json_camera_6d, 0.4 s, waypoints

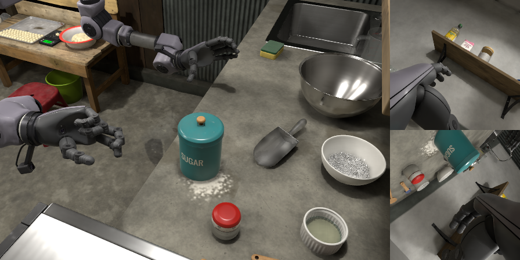R -161 41 570, 67 36 -65, 74 -32 59, 37, tips 15 21 124, 23 73 126, 5 73 125, -11 40 66, -27 38 60. L 50 -192 948, 38 58 -72, -77 63 10, 96, tips 15 33 110, 28 -126 110, 5 -127 111, -18 -126 108, -44 -120 88. Base. Camera 650, 0 -74 -67
{"right": {"position": [-0.161, 0.041, 0.570], "rotation": [-0.011, 0.876, 0.482, 0.742, -0.316, 0.592], "gripper": 0.037, "thumb": [0.015, 0.021, 0.124], "index": [0.023, 0.073, 0.126], "middle": [0.005, 0.073, 0.125], "ring": [-0.011, 0.040, 0.066], "little": [-0.027, 0.038, 0.060]}, "left": {"position": [0.050, -0.192, 0.948], "rotation": [-0.507, -0.518, -0.689, -0.772, 0.628, 0.097], "gripper": 0.096, "thumb": [0.015, 0.033, 0.110], "index": [0.028, -0.126, 0.110], "middle": [0.005, -0.127, 0.111], "ring": [-0.018, -0.126, 0.108], "little": [-0.044, -0.120, 0.088]}, "base": [0.000, 0.000, 0.000]}

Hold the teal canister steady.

{"right": {"position": [-0.159, 0.039, 0.572], "rotation": [-0.027, 0.850, 0.527, 0.733, -0.342, 0.588], "gripper": 0.037, "thumb": [0.015, 0.021, 0.124], "index": [0.023, 0.073, 0.126], "middle": [0.005, 0.073, 0.125], "ring": [-0.011, 0.041, 0.066], "little": [-0.027, 0.037, 0.060]}, "left": {"position": [0.048, -0.187, 0.950], "rotation": [-0.542, -0.523, -0.658, -0.765, 0.631, 0.129], "gripper": 0.096, "thumb": [0.015, 0.033, 0.109], "index": [0.028, -0.125, 0.110], "middle": [0.005, -0.127, 0.111], "ring": [-0.019, -0.127, 0.108], "little": [-0.044, -0.120, 0.088]}, "base": [0.000, 0.000, 0.000]}
